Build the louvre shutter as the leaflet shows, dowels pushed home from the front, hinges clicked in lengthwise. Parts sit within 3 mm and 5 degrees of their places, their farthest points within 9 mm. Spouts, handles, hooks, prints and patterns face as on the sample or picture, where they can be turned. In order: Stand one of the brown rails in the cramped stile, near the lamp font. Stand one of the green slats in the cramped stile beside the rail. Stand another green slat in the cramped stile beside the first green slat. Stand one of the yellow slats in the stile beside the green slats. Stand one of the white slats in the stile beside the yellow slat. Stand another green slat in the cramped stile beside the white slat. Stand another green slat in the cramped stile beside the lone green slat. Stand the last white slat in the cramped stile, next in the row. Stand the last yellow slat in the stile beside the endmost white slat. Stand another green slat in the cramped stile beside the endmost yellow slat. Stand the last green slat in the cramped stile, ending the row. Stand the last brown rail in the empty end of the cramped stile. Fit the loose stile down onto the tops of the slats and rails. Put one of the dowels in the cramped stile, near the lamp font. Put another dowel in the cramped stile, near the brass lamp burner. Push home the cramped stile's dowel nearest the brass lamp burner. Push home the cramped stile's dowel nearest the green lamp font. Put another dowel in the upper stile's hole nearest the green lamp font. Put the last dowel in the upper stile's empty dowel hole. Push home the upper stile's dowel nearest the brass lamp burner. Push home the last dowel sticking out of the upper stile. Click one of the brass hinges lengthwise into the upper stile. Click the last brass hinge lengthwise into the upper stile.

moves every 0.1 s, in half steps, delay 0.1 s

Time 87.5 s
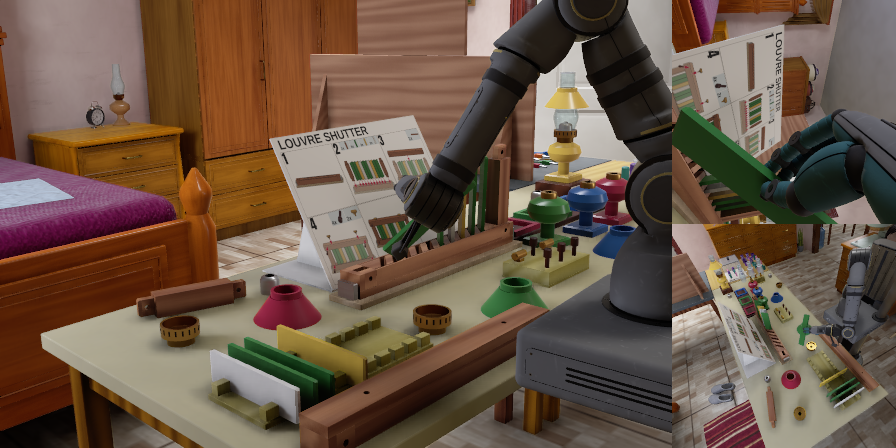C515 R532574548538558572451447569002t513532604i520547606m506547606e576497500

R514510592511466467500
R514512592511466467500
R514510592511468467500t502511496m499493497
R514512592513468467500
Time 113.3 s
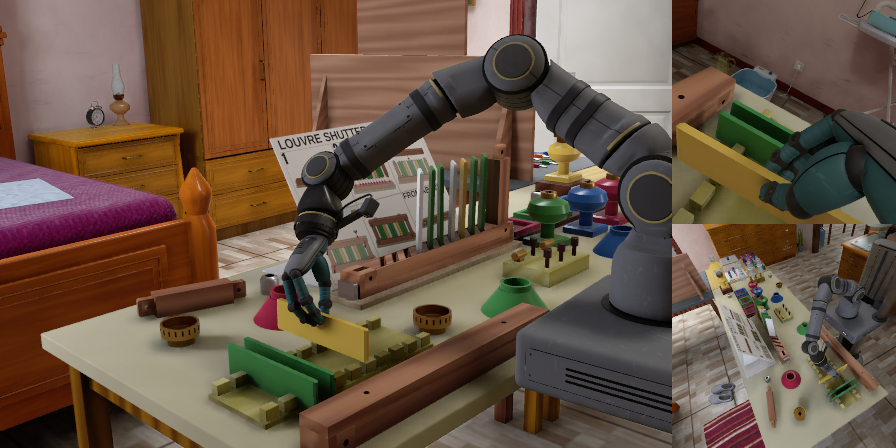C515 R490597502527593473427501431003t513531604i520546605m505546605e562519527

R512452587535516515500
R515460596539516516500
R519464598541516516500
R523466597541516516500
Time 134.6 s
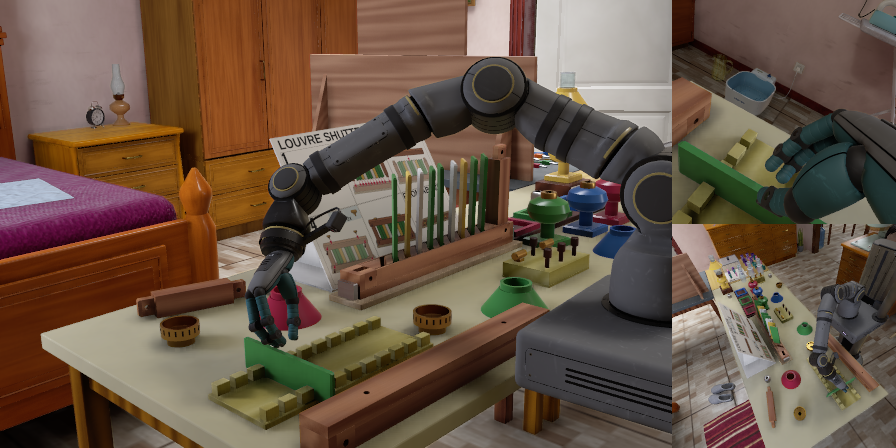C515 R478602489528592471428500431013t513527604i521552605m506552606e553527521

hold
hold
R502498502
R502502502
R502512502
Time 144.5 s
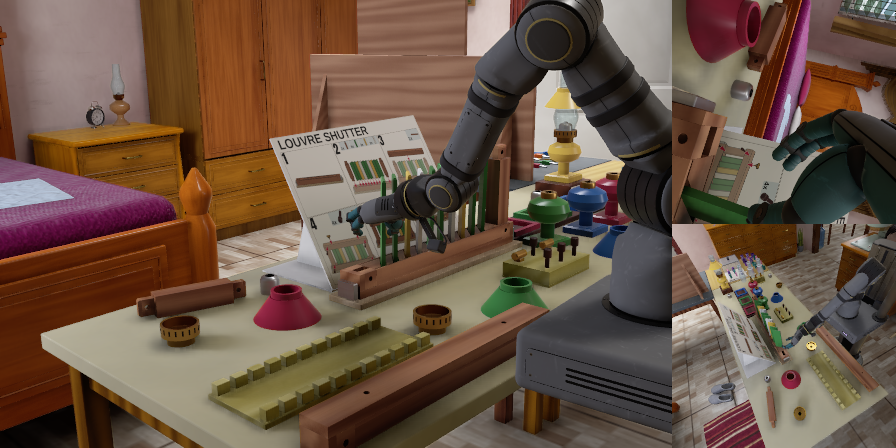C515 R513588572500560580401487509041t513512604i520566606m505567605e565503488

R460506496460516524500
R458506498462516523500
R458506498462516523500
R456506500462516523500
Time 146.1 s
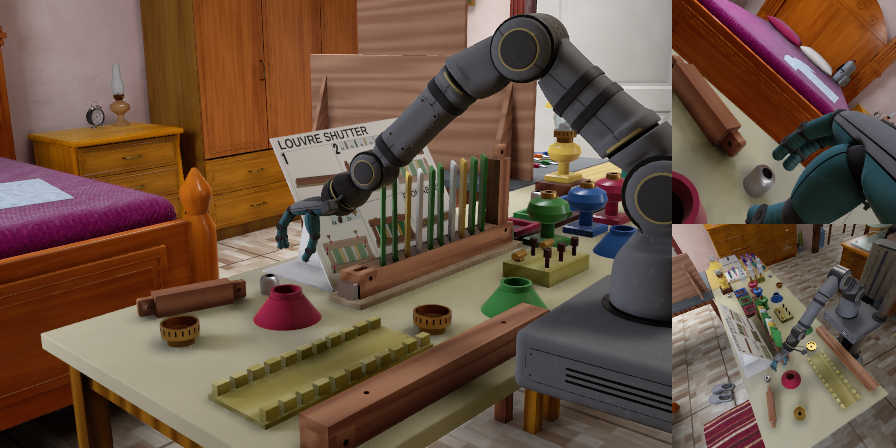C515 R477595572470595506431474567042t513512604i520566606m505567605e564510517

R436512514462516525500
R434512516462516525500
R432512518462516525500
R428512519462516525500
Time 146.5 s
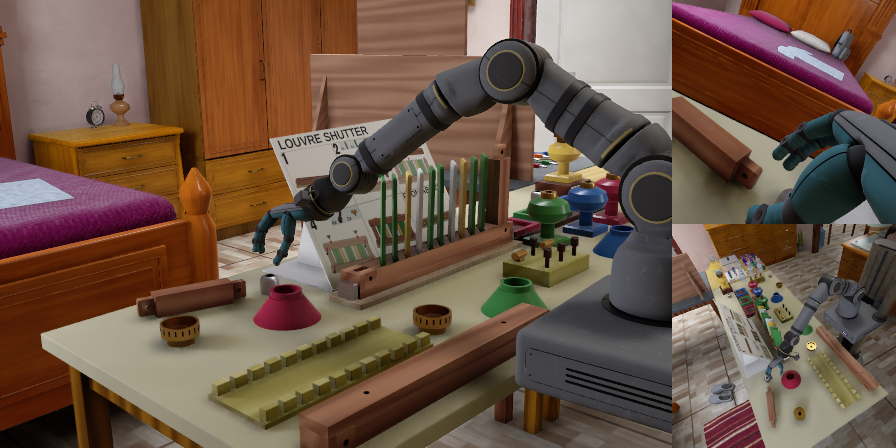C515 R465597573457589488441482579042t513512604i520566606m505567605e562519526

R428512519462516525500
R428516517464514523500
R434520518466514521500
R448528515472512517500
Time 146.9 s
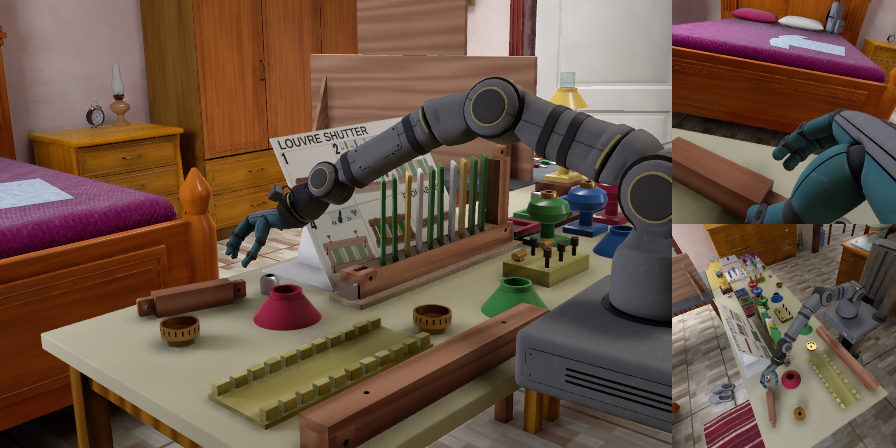C515 R452599576443578473450494586042t513512604i520566606m505567605e558534532

R467534509483508512500
R483530506491504507500
hold
hold
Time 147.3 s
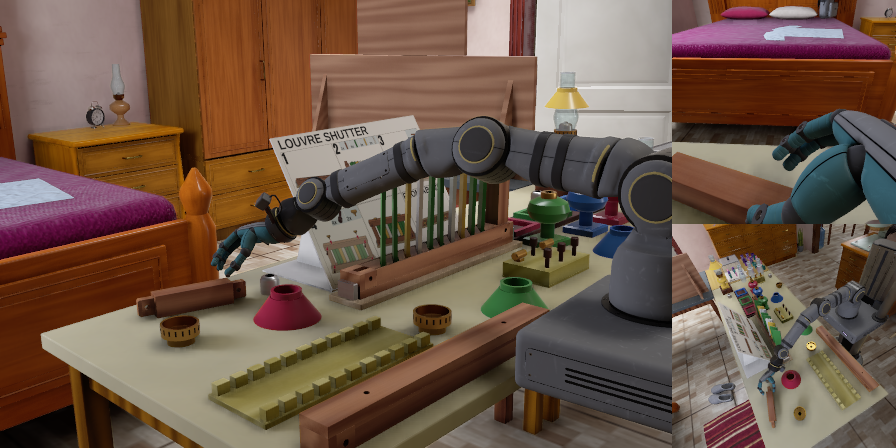C515 R446604578437571468454500589042t513512604i520566606m505567605e554548533

hold
R502498500
hold
R502502500
R502510500
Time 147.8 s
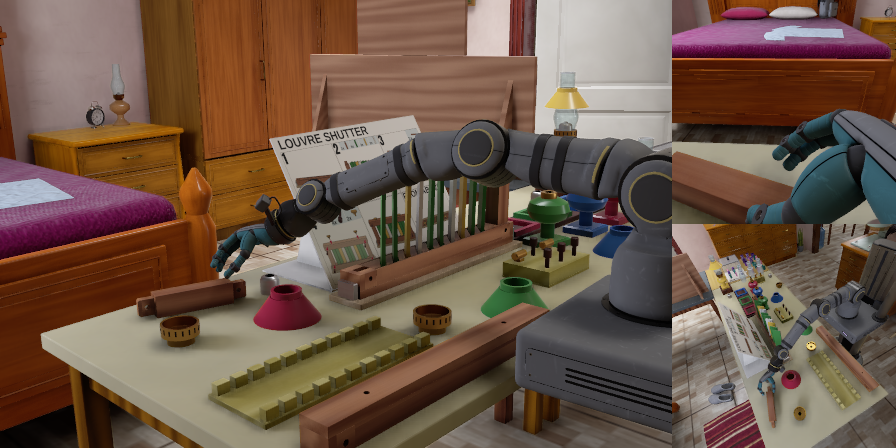C515 R446605578437570468454500589042t513512604i520566606m505567605e554549533

R502522500
R502534500
R500542500
R500542502
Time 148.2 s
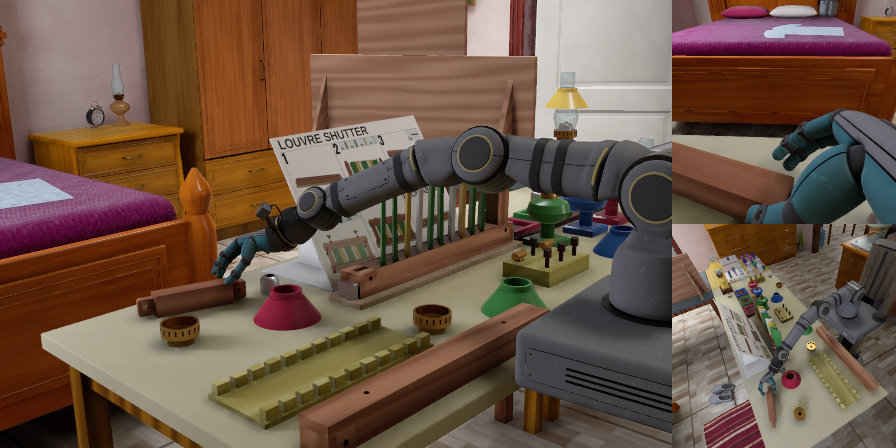C515 R446609578437571468454500589042t513512604i520566606m505567605e554551533

R500536500
R502522500
R502510500
R502500502500500500500
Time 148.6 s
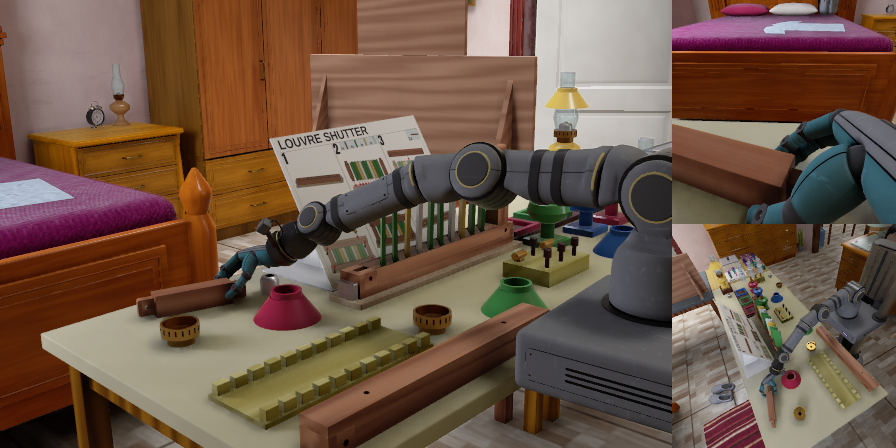C515 R446615578437571468454500589042t513512604i520566606m505567605e553557532

Rt500504500i500496500m500497500
Rt500506500i500495500m500495500
R500500500i500494500
Rt500504500i500494500m500495500
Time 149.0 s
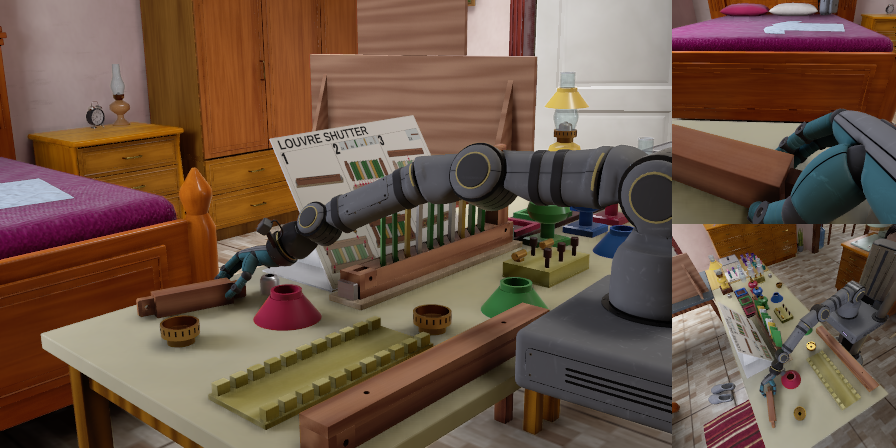C515 R446615578437571468454500589035t513515604i520563606m505564605e553558532

Rt500504500i500494500m500495500
Rt500504500m500495500
Rt500499500i500499499m500495500
Rt500504499i500496499m500499499
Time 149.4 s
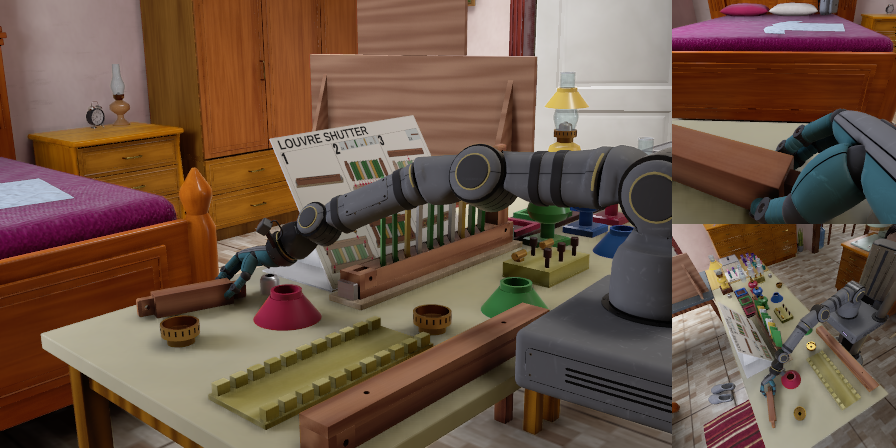C515 R446615578437571468454500589029t513517605i520559606m505559605e553558532

Rt500511497i499493498m500496498
Rt501519496i499490498m500494498
Rt501519496m500493498
Rt501518496i499490498
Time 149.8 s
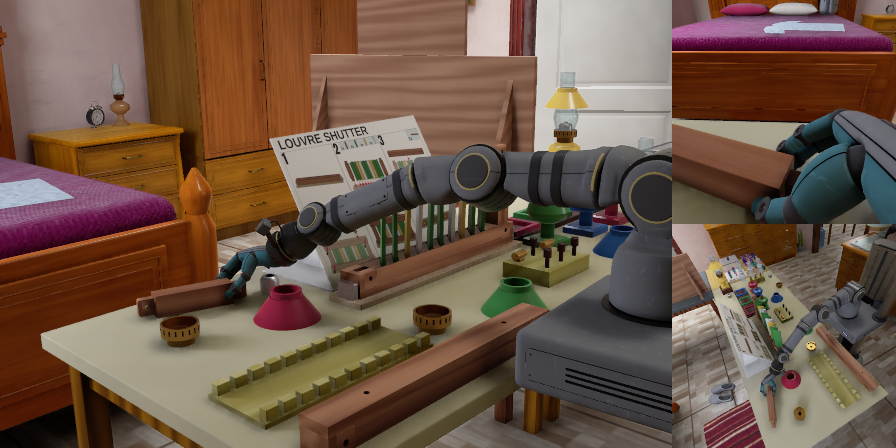C515 R446615578437571468454500589027t513518604i520558605m506558605e553558532

Ri499489497m499492497
hold
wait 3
R502498498
hold
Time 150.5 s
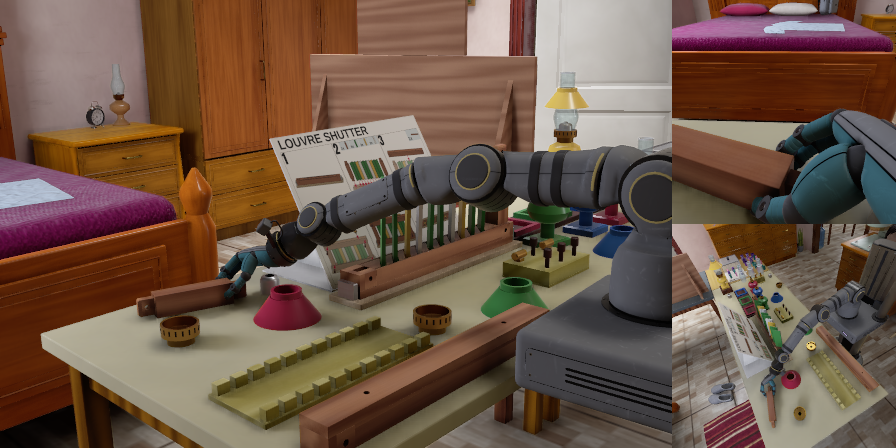C515 R446615578437571468454500589027t513519604i520558606m505558605e553558532

hold
hold
R502494500
R502476500500500498500
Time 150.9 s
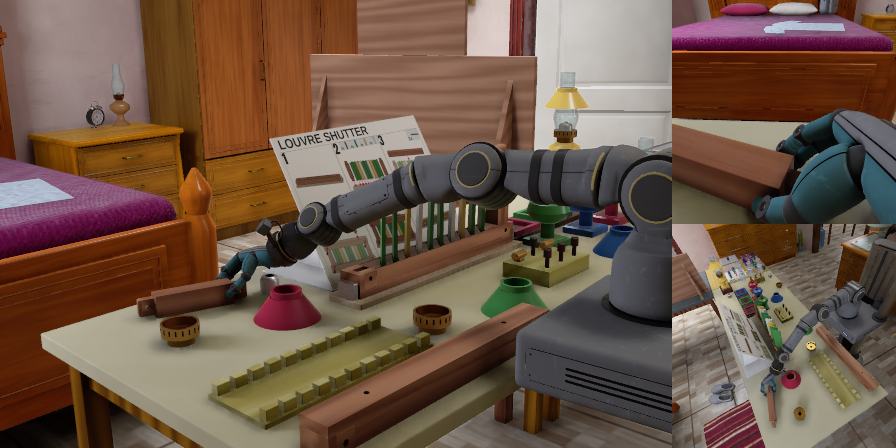C515 R446615577437571468454500589027t513519604i520558606m505558605e553557532

R506454501502498496500
R518432498509496489500
R532420497516496479500
R549416497521496470500
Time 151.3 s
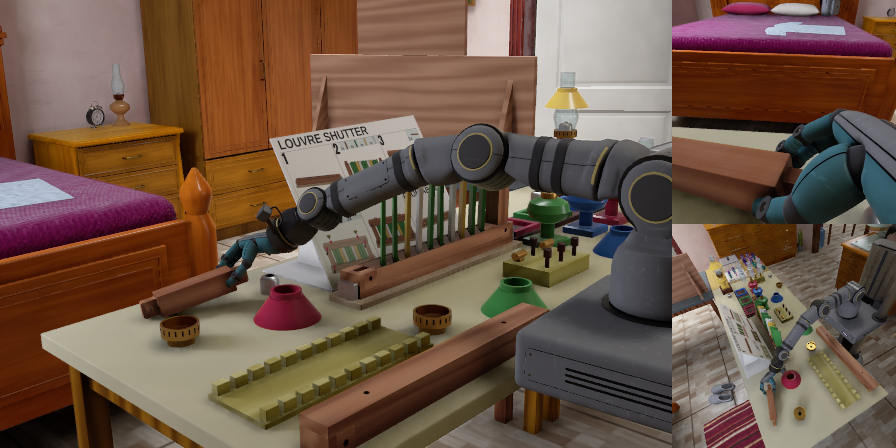C515 R448607577440574469453499588027t512518604i520558606m505558605e554550533

R557420497525494464500
R562424498528494462500
R562428498528494460500
R563430496528494460500
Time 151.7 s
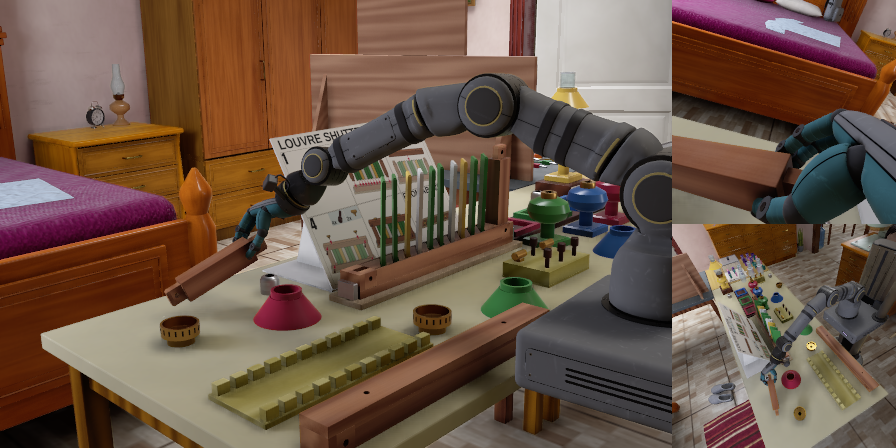C515 R458595577458588480450496586027t512518604i520558606m505558605e555531526

R563434496528492458500
R563436496528492458500t503518495m500493498
R561440496530492459500
R561444494530494461500
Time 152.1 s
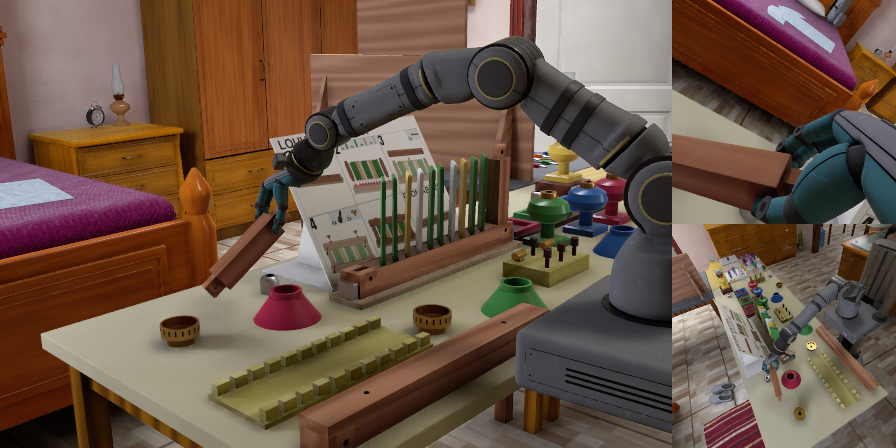C515 R469584576480598494445494583027t513518604i520558606m505558605e556519517

R561446494530492461500
R561450494528492460500
R561452496528492458500
R559456493528494458500
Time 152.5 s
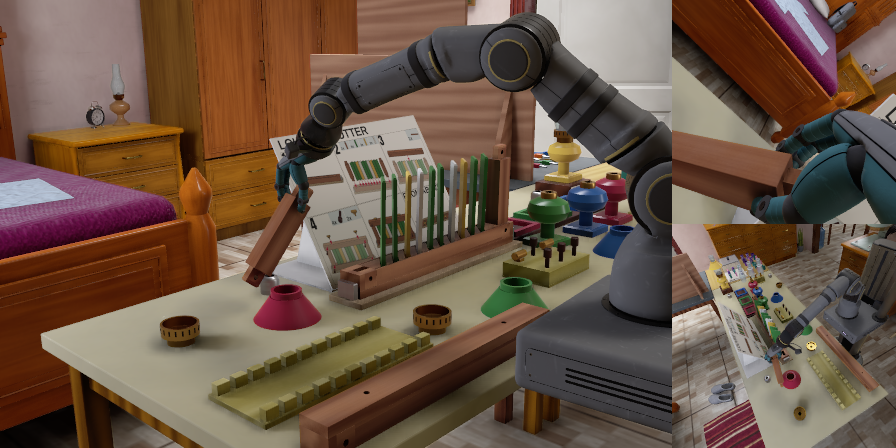C515 R480575576503599511440493580027t513518604i520558606m505558605e559511509

R561458494530494459500
R561462494530494459500
R561464496528492460500
R559468495528492460500
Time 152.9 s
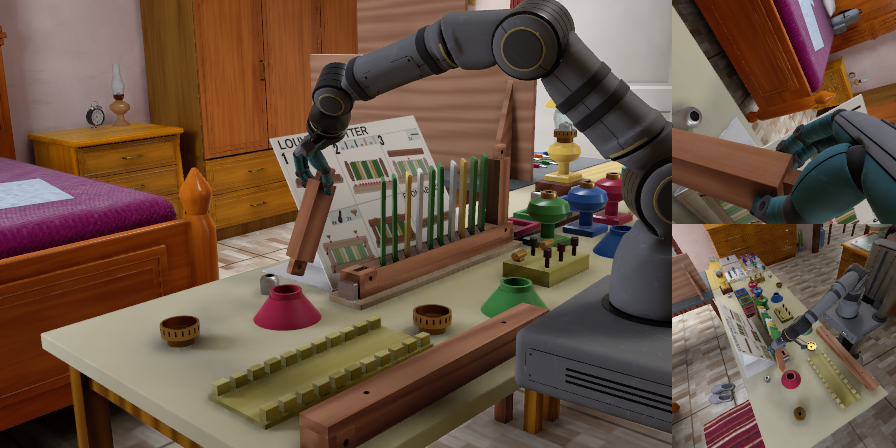C515 R492568575526593528436495577027t513519604i520558606m505558605e561507501

R561472496528492460500
R559478495528494462500
R553484495525494466500
R538500498519496474500
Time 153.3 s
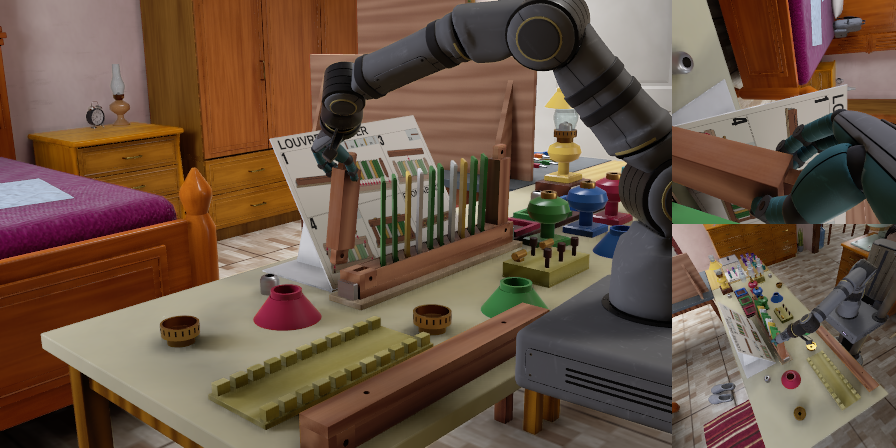C515 R502563575544579543432498573027t513519604i520558606m505558605e564504495

R524514498512498483500
R512516501
hold
hold
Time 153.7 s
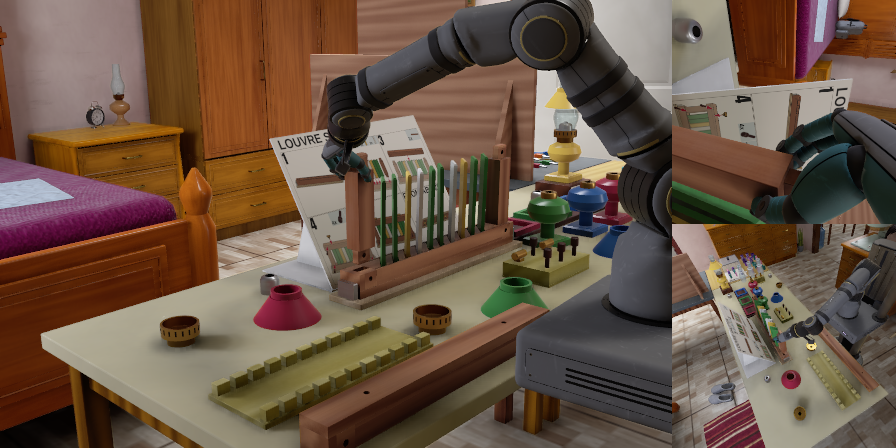C515 R507564575551571549430500572027t513519604i520558606m505558605e564503492

hold
hold
hold
hold
R500500502
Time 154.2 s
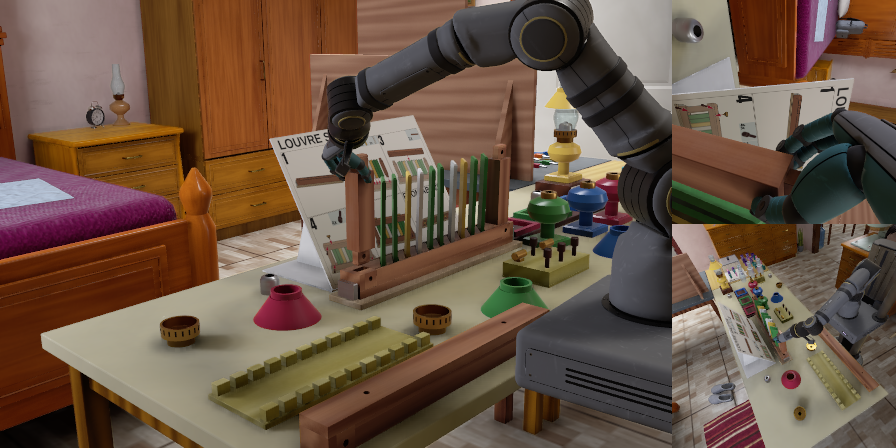C515 R507564575551571549431500572027t514519604i520558606m505558605e564504492

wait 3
R502502502
R500506504498500500500
R500510504
R500512504
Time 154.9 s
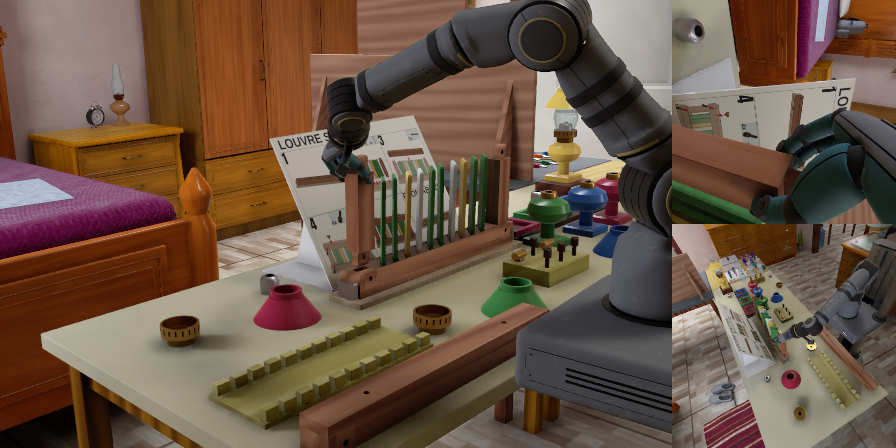C515 R507565575551571549431500572027t514519604i520558606m505558605e564504493

R502514504498498500500
R502516504
R502518504
R502518502
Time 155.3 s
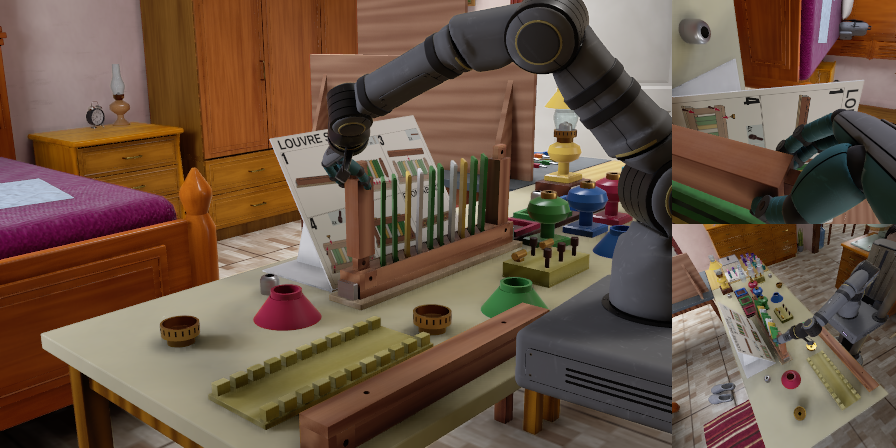C515 R506568575551571549430501571027t513519604i520558606m505558605e563504493

R502516502
hold
hold
hold
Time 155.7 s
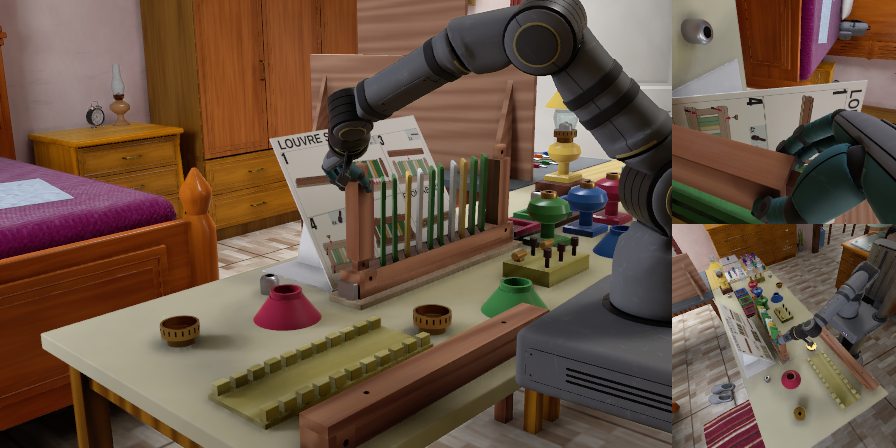C515 R507569575550571549430501571027t512518604i520557605m505558605e562505493

R502510502t503522494i498488497m500492498
R502516502t505533487i498482494m500486495
R502528502t505536485i498481494m499485494
R502538502t506537484i498479493m499484494
R502544500498500500500
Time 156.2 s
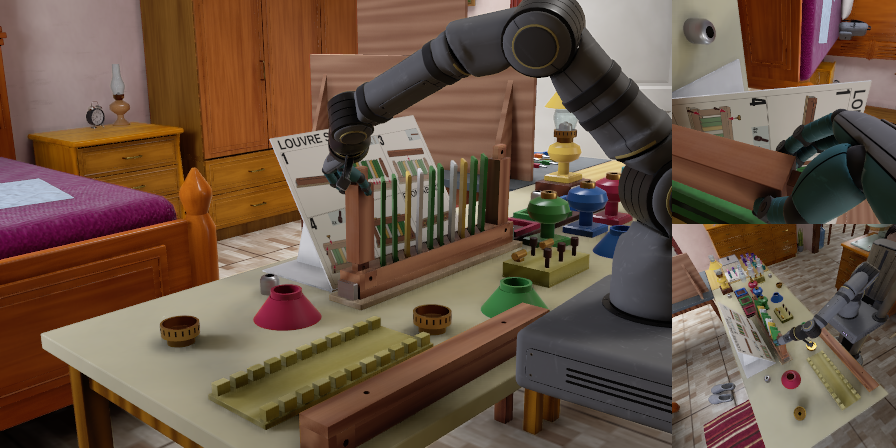C515 R507571576550571549430500571026t512519604i520557605m505558605e562505493

R502540500
R502530500
R504522502t505536484m500483493
hold
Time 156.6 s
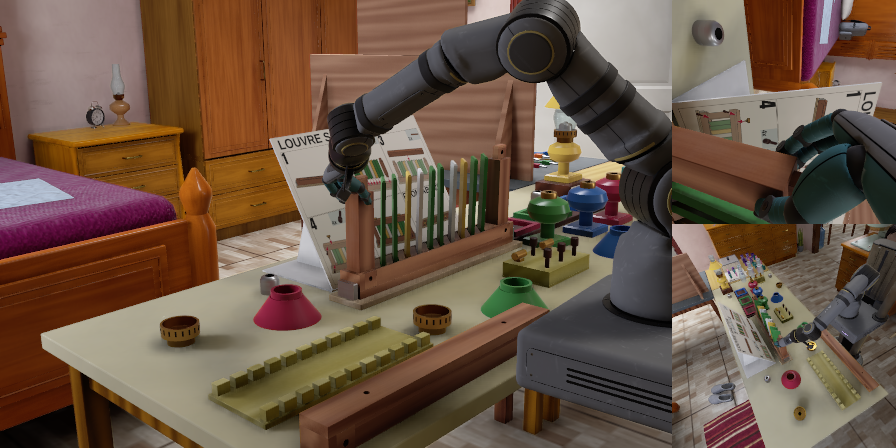C515 R506575575550571549430500571025t511519604i520557606m505558605e560507493

hold
R504510498498500500500
R505502494500500500500t505528490i498484495m499487495
R505500494t501510498i499494499m500495499
R504502496t500499500i500501500m499500500
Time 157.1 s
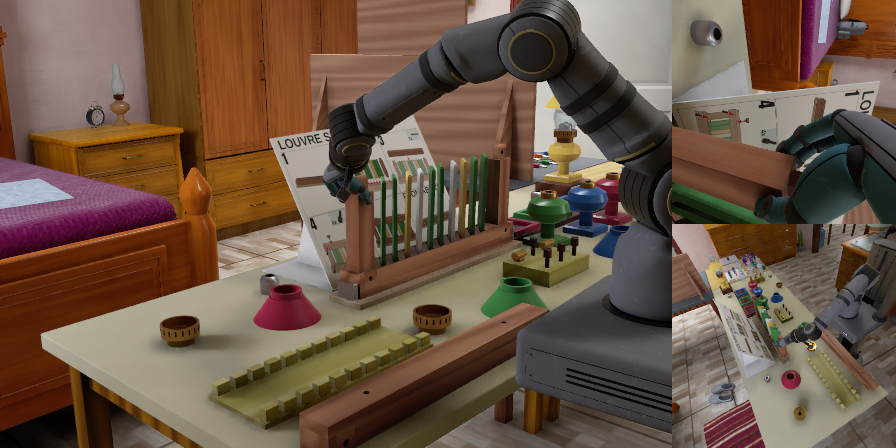C515 R507574575550571549430499572026t511519604i520557606m506558605e560507492

Rt499498500m500501500
Rt499498500i500501500m500501500
Rt500498500i500501500m501501500
Rt500495500i500505500m501505500
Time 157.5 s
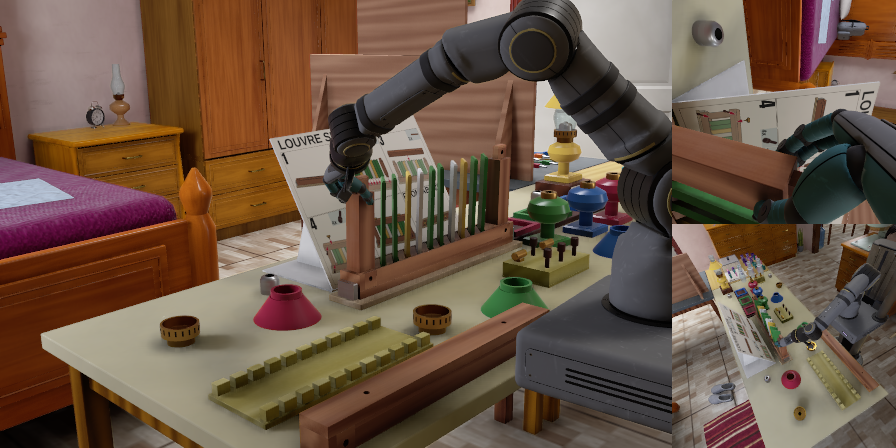C515 R507574575550571549430499571031t510517604i520560606m505560605e561506492

Rt501494500i500507499m500508499
Rt502496500i500507499m500508499
Ri500503499m499503500
Rm500499500
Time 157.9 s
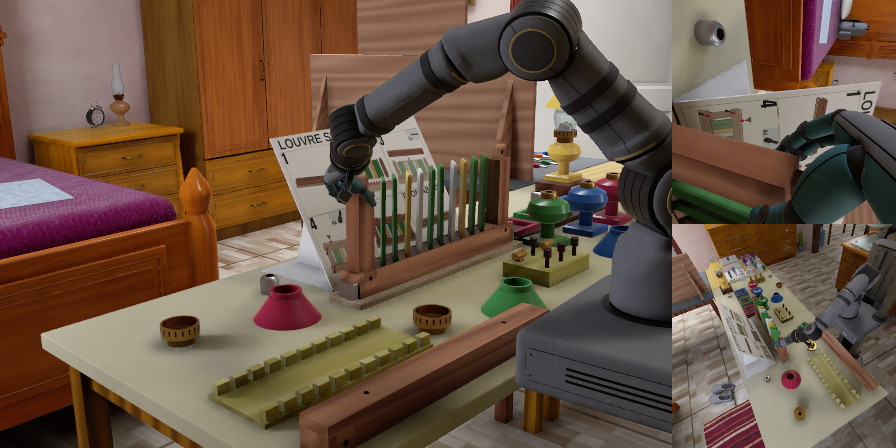C515 R507575574550571549430500571043t511512604i520567605m506568605e561506492

Rt501500500i500499500
Rm500498500
R500498504
R498496502t500501500
R490486495
R482474482
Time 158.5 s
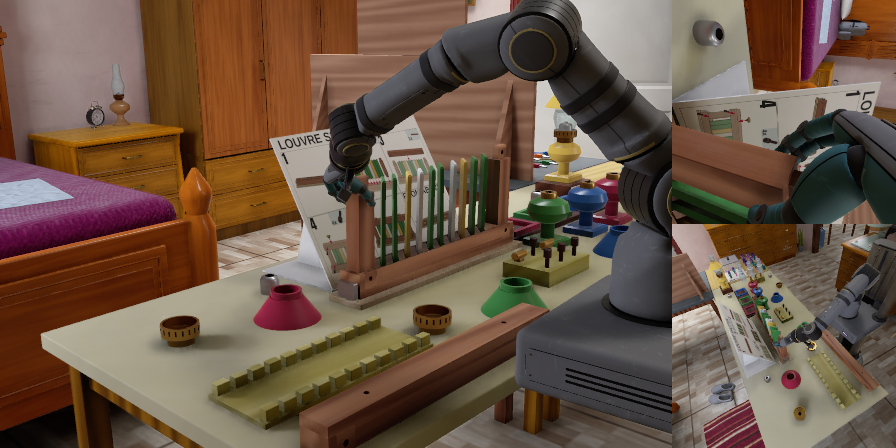C515 R507574574550571549430500571041t513512604i520566605m505566605e561506492

R475462468
R476462454498500502500t500497500i500503500m500504500
R492480433496500504500t500491500i500508500m500509500
R512502415491500507500t500490500i500509500m500510500
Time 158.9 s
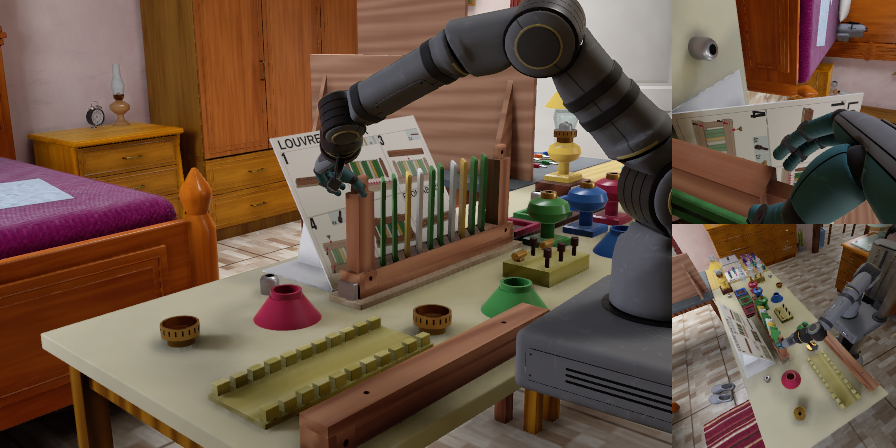C515 R503569568549572549430500571043t512512604i520568605m505567605e562505491

R532526399489500509500
R540538391487500513500
R547544388487500513500
R547546386487500513500
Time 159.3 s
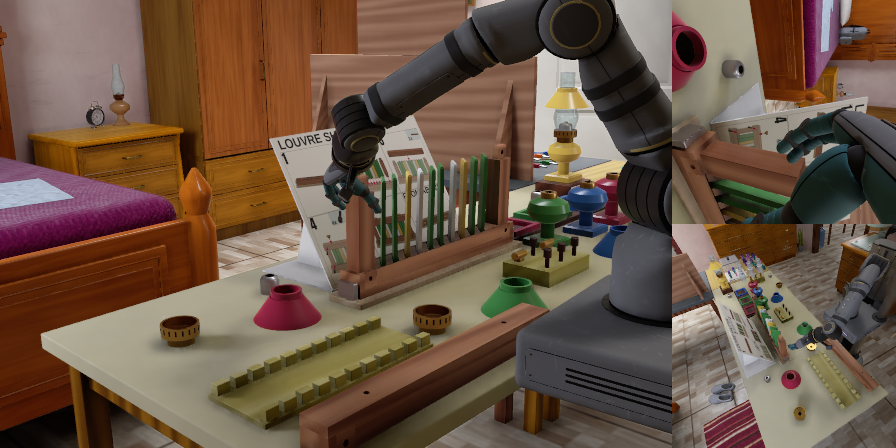C515 R507573551545578545430499571060t512503604i520575605m505576605e569500486

R547546386487500511500
R547546386487500511500
R547546388485502513500
R549546388485502513500
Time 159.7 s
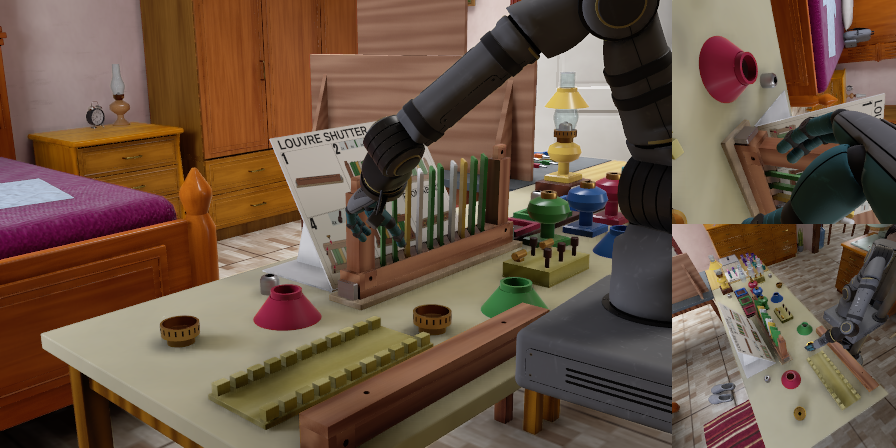C515 R515581530538584539429499571061t512503604i520576605m505576605e579495483

R547546388485502513500
R547546388487500511500
R547546388487500511500
R546548390487500511500
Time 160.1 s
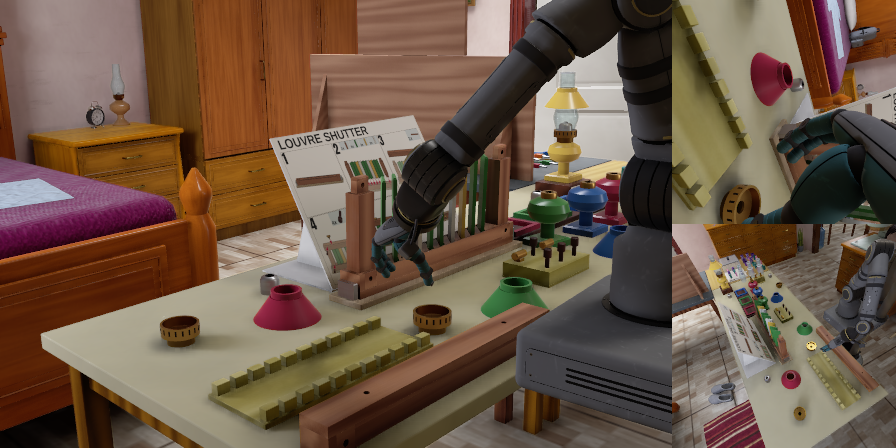C515 R522589510532589532430499571061t512503604i520576605m505576605e585493482

R544550396487500511500
R539550407487500511500
R528550434
R517546463
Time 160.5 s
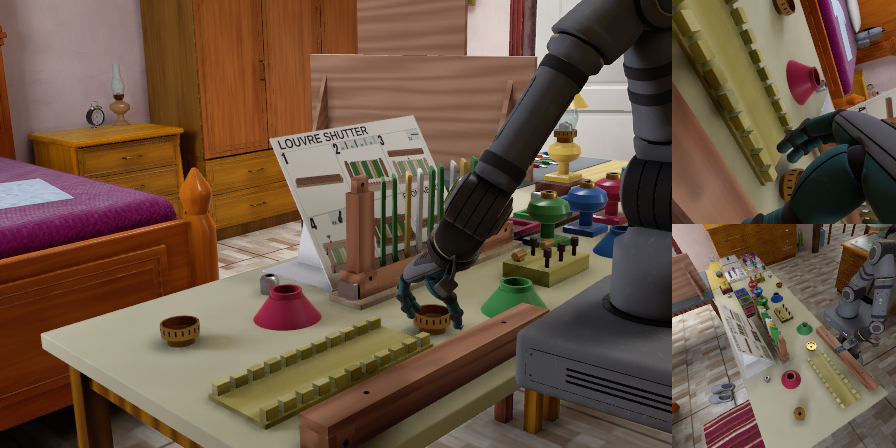C515 R529598492525593526430499571061t512503604i520576605m505576605e587493478

R507532487
R502514498498500500500
R500502502
hold
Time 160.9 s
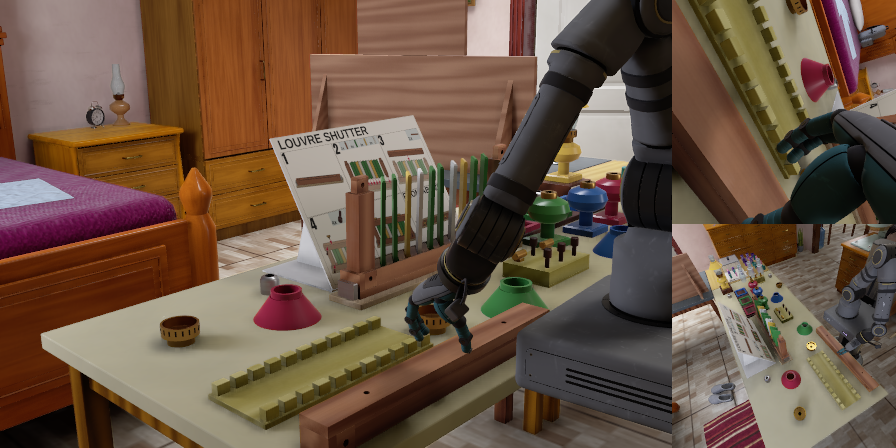C515 R531603489525594525430500571061t512503604i520576605m505576605e584495474

hold
R500500502
hold
R500510502
R500520504500502502500
R500534504
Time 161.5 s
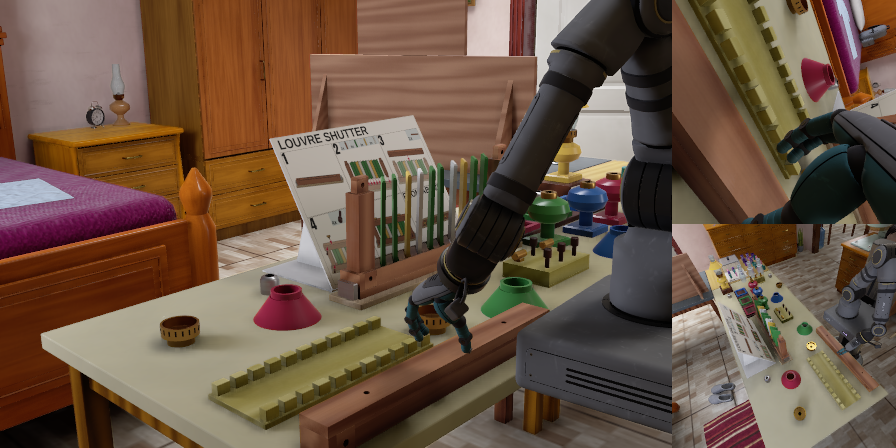C515 R531604489525594524430500571061t512503604i520576605m505576605e584495474

R500542504
R500542502
R500536502
R500522502
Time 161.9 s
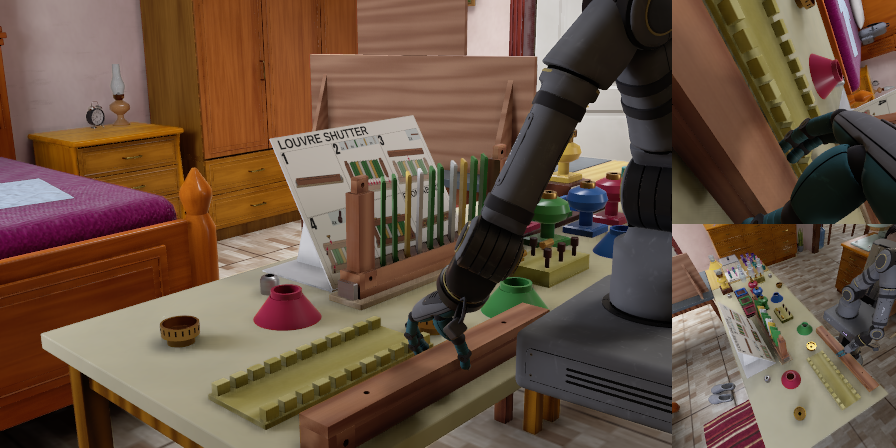C515 R531610489524594524430500572061t512503604i520576605m505576605e580498470

hold
hold
Rt500504500i500496500m500497500
Rt500507500i500494500m500495500
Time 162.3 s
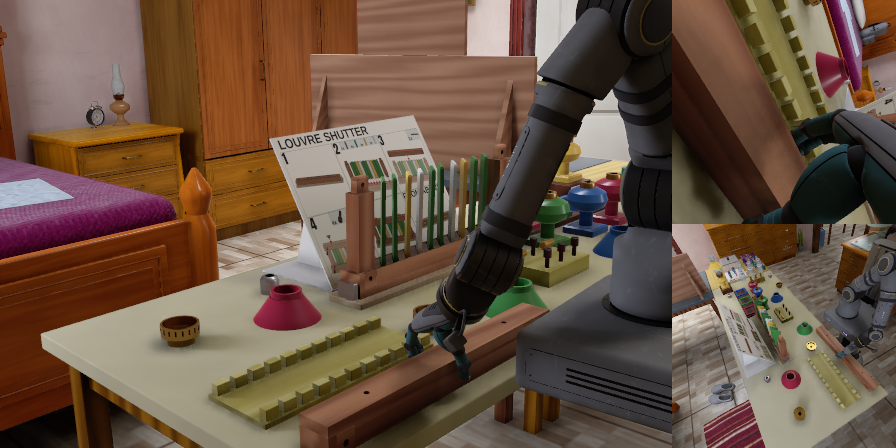C515 R531613489524594524430500572061t512503604i520576605m505576605e578500468

hold
Rt500506500i500494500m500495500
Rt500505500i500495500m500495500
Rt500505500i500495500m500495500
